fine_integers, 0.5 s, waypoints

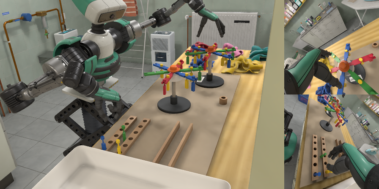R 368 -430 148, 1 1 -100, 53 85 1, 21, tips 15 29 125, 24 65 126, 6 65 126, -10 40 66, -21 39 59. L 562 274 267, 0 -1 -100, -98 -18 0, 96, tips 15 12 123, 21 -106 124, 4 -106 125, -13 -107 122, -28 -104 102. Base. Camera 851 -1135 640, -40 80 -44, 91 42 -7
36779,-42997,14759,8723,30135,184,2091,1481,2898,12458,2377,6455,12570,613,6522,12583,-984,4050,6576,-2130,3934,5924,56207,27412,26685,24077,-20120,111,9600,1510,1200,12309,2107,-10566,12423,399,-10620,12530,-1252,-10689,12154,-2812,-10440,10220,0,0,0

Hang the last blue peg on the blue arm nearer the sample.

34761,-46864,10491,8282,30334,62,2095,1490,2888,12460,2374,6460,12569,611,6527,12580,-988,4060,6501,-2105,3926,5924,56227,27436,26619,24080,-20117,96,9600,1510,1200,12309,2107,-10566,12423,399,-10620,12530,-1252,-10689,12154,-2812,-10440,10220,3,4,0
